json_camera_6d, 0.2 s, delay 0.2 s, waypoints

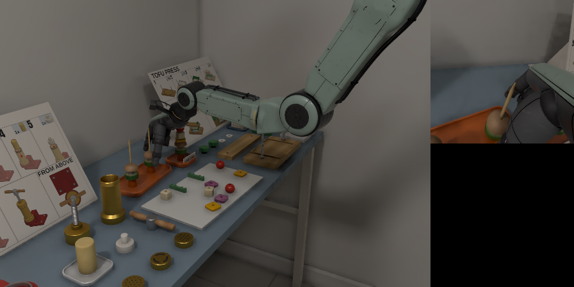R -200 31 1306, -34 91 22, -36 -34 87, 78, tips 20 -10 149, 20 122 149, 8 53 88, -13 49 78. Camera 577, 0 -93 -36
{"arm": {"position": [-0.200, 0.031, 1.306], "rotation": [-0.871, -0.216, -0.441, -0.356, -0.341, 0.870], "gripper": 0.078, "thumb": [0.020, -0.010, 0.149], "index": [0.020, 0.122, 0.149], "middle": [0.008, 0.053, 0.088], "ring": [-0.013, 0.049, 0.078]}}

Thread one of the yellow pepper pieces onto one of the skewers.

{"arm": {"position": [-0.197, 0.022, 1.302], "rotation": [-0.871, -0.216, -0.441, -0.356, -0.342, 0.870], "gripper": 0.069, "thumb": [0.020, -0.004, 0.149], "index": [0.020, 0.117, 0.150], "middle": [0.008, 0.053, 0.089], "ring": [-0.013, 0.048, 0.080]}}
